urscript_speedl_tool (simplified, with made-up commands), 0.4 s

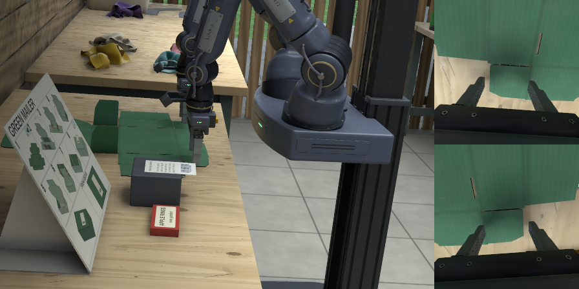R -49 609 2122, 1 100 -7, -12 7 99, 76. L -6 608 1786, 0 100 7, -13 -7 99, 76. Base. Camera 637, 3 31 95, 100 -9 0

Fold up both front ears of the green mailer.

right: speedl(in_tool([0.000, -0.002, 0.024, 0.00, 0.00, 0.00]), a=5)
right: rq_move(78)
left: speedl(in_tool([-0.002, 0.002, 0.024, 0.00, 0.00, 0.00]), a=5)
left: rq_move(79)
set_base([0.000, 0.000, 0.000])
